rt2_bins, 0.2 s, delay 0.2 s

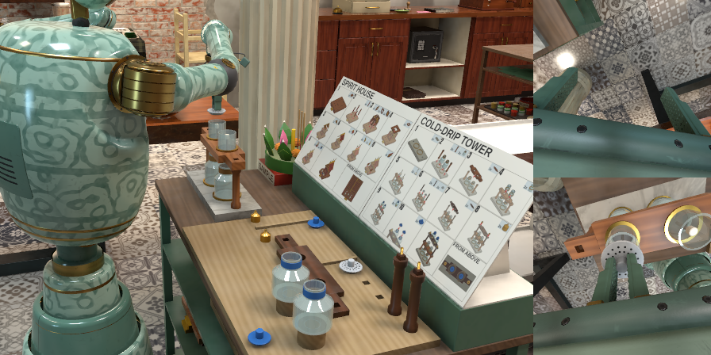R 546 72 1035, -1 0 -100, -47 -88 0, 14. L 375 398 1064, 0 0 -100, -43 90 0, 110. Base. Camera -686 -1237 1520, 69 62 -37, 67 -74 2

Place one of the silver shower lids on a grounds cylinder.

0 128 128 123 128 128 128 239 128 128 128 128 128 128 0 128 128 128
